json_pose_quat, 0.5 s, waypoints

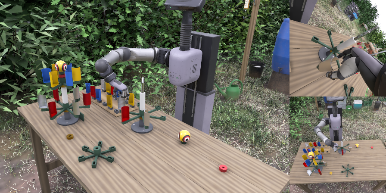R 526 -18 155, 0 -1 -100, -53 85 -1, 35, tips 13 7 105, 13 71 106, 5 37 57, -8 35 50. Base. Camera 1212 907 686, -62 -67 -41, -74 67 2
{"arm": {"position": [0.526, -0.018, 0.155], "rotation": [0.000, 0.275, -0.961, 0.005], "gripper": 0.035, "thumb": [0.013, 0.007, 0.105], "index": [0.013, 0.071, 0.106], "middle": [0.005, 0.037, 0.057], "ring": [-0.008, 0.035, 0.050]}, "base": [0.000, 0.000, 0.000]}

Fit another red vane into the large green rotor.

{"arm": {"position": [0.525, -0.020, 0.171], "rotation": [0.000, 0.274, -0.962, 0.006], "index": [0.013, 0.072, 0.106], "middle": [0.005, 0.037, 0.061], "ring": [-0.008, 0.034, 0.056]}}
